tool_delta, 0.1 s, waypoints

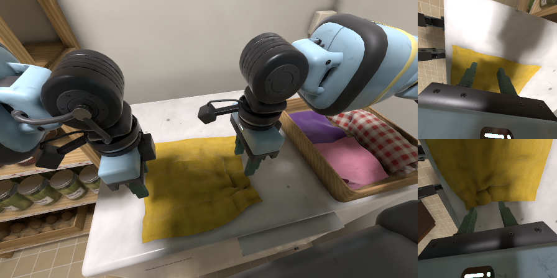R 79 313 219, -1 100 -1, -25 0 97, 49. L -137 315 171, 0 100 -1, -25 1 97, 46. Base. Camera 391, 0 74 67, 100 0 0

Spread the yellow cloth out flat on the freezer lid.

R503517496500499500497 L495519495500500499500 B500500500
